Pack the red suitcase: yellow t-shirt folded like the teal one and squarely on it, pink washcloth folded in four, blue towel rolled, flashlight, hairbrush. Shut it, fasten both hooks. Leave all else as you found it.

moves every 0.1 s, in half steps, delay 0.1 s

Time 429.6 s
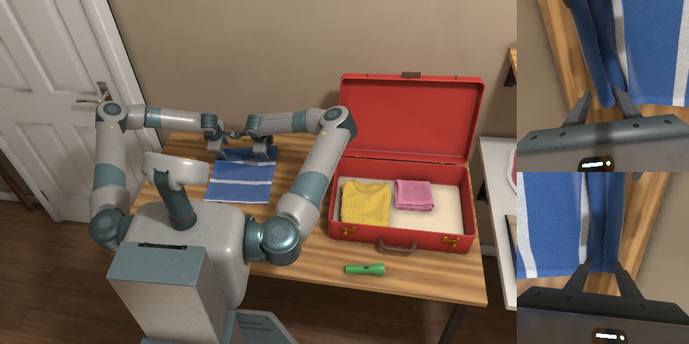C546 R474815579507591541515459590056e537726509 L429815587507591540485541410056e350721535

hold
hold
R503490512486500502492 L500490503488500503492
R507480528472500504484 L501480506472500507484
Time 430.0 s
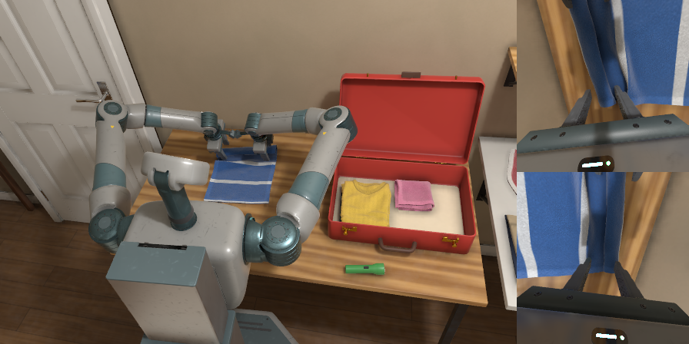C546 R474815579507591540515459590056e537726509 L429815587507592540485540410056e350720535

R505476539462500507500 L503474510462500507500
R504480538460500507500 L503480510458500506500
R501488531461500508500 L503488510461500505500
R501494528462500507495 L500496510461500505495
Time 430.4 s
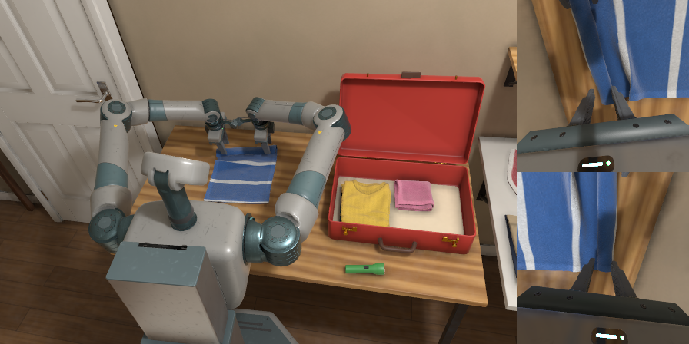C546 R475812585504597523516476596040e532726511 L429812589503597523484523404040e355720536

R502500524465500506500 L503500510464500505500
R501504521466500505497 L502504511465500506497
R502508517471500505500 L501508508471500505500
R500508513474500505500 L502510507474500505500
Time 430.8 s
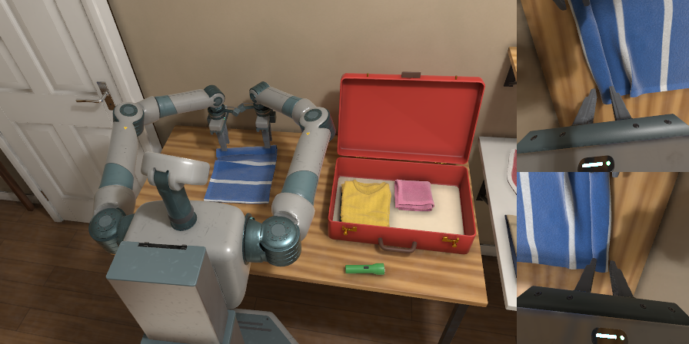C546 R475812589501600501517498599032e520732516 L429812591500600501483501401032e364726538

R502514507479500504500 L500514503479500504500
R500516503483500502500 L500518500482500504500
R501524498487500500500 L498524499488500503500
R500526497490500500500 L500528497490500503500
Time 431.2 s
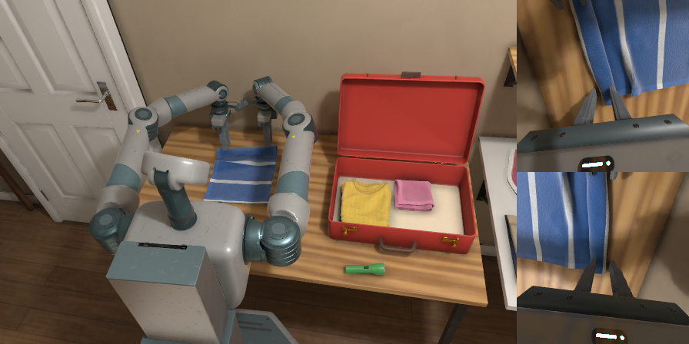C546 R476814592497599487517513598032e507738520 L430815592497599487483486402032e374733539

R499522494 L500520497
hold
hold
R501498496 L500498497
